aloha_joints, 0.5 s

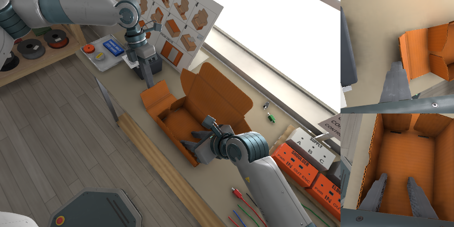R joints 96 33 -95 100 -74 60 -25, 618 -22 19, 2 49 -87, 100 -4 0, 44. L joints 101 48 -97 90 117 -76 37, 645 235 53, -2 -41 -91, -4 -91 42, 0. Torso joints 606. Base. Camera 389 -88 601, 37 29 -88, 74 -67 9
[1.765, 0.845, -1.691, 1.572, 2.038, -1.333, 0.642, 0.00, 1.675, 0.576, -1.660, 1.739, -1.283, 1.045, -0.437, 0.34, 0.606, 0.000, 0.000, 0.000]

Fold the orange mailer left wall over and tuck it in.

[1.689, 0.844, -1.672, 1.588, 2.066, -1.227, 0.619, 0.00, 1.668, 0.571, -1.670, 1.739, -1.294, 1.041, -0.430, 0.35, 0.604, 0.000, 0.000, 0.000]
